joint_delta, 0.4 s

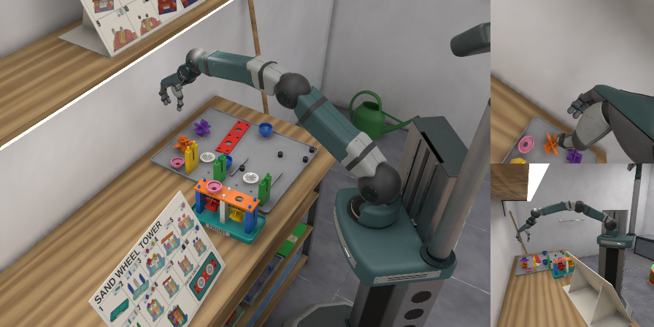R joints 47 55 48 41 0, 592 -550 291, -1 1 -100, 68 -73 -1, 43, tips 16 18 124, 21 75 126, 4 75 125. Torso joints 674. Base. Camera 593 953 1332, -13 -74 -66, -99 14 3

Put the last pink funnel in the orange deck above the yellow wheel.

R499574517407501475t500513500i500488500m500488500 B500500500
